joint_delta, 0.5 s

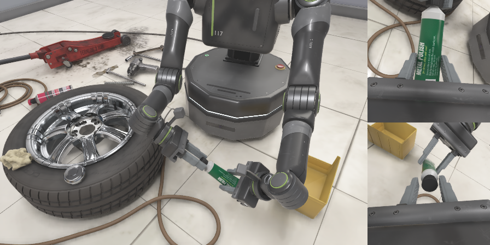R joints 47 -2 60 57 -91 -95, 622 42 307, -5 82 -57, 91 28 32, 38. L joints 55 13 33 59 -106 -84, 619 125 251, -31 -69 -65, -94 14 30, 44. Torso joints 95. Camera 1028 186 868, -66 -32 -68, -40 92 -4

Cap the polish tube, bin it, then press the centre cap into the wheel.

R500500503497499423486 L500500500501500500494
